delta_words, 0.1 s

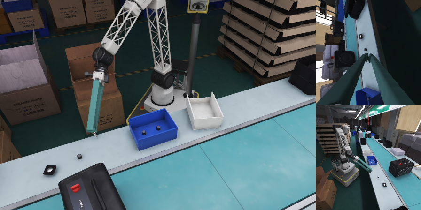R -357 900 817, -10 58 -81, 4 82 58, 1. Camera 972, 0 67 74, 100 1 0

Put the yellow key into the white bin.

R right 39 up 21 away 1 tipaway 1 ccw 4 tipleft 2 close 1
